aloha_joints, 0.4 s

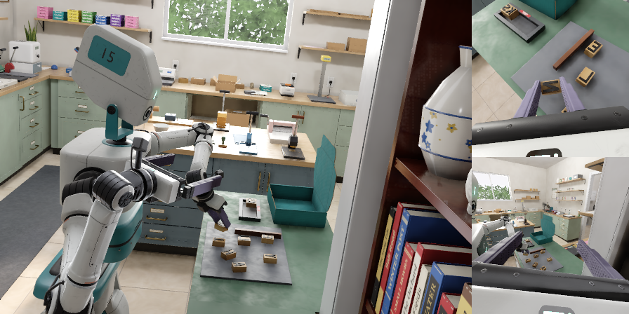R joints 21 59 48 112 -48 88 -8, 330 -317 1329, 47 88 -7, 87 -48 -13, 128. L joints 96 48 -112 137 -124 105 141, 391 296 929, 38 48 -79, 79 -61 1, 44. Torso joints 371. Base. Camera 449 -1414 1704, -2 96 -29, 99 5 10
[1.676, 0.845, -1.949, 2.395, -2.158, 1.838, 2.467, 0.34, 0.368, 1.030, 0.846, 1.957, -0.840, 1.531, -0.144, 1.00, 0.371, 0.000, 0.000, 0.000]

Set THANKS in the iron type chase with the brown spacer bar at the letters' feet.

[1.783, 1.040, -1.927, 2.258, -2.094, 1.818, 2.284, 0.27, 0.368, 1.030, 0.846, 1.956, -0.840, 1.531, -0.144, 1.00, 0.372, 0.000, 0.000, 0.000]
